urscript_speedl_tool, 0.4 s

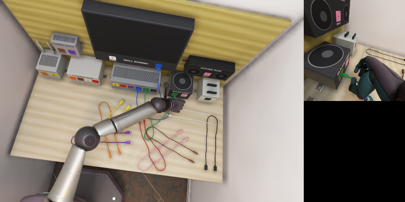R 252 1083 373, 6 89 45, 99 0 -14, 6, tips 17 32 106, 18 63 108, 6 43 73, -10 39 63, -21 38 57. Base. Camera 1158, 10 94 32, 99 -11 0

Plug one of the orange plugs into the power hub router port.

speedl(in_tool([-0.132, -0.036, -0.097, 0.27, -0.04, -0.57]), a=5)
rq_move(239)
set_thumb([0.000, 0.000, 0.000])
set_index([0.000, 0.000, 0.000])
set_middle([-0.001, 0.001, 0.004])
set_ring([0.000, 0.002, 0.003])
set_little([-0.001, 0.001, 0.003])
set_base([0.000, 0.000, 0.000])
